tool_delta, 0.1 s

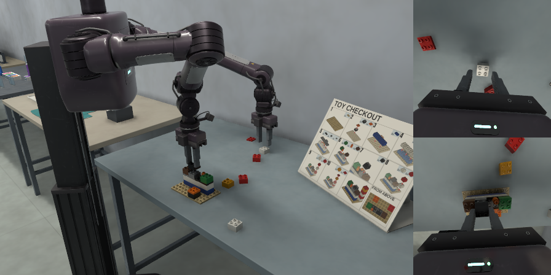R -85 551 1158, 0 100 0, 68 0 -73, 30. L 204 606 1437, 0 100 0, 59 0 -81, 44. Base. Camera 658, -3 37 93, 100 7 0

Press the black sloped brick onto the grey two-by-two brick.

R500500501500500500470 L499500499 B500500500
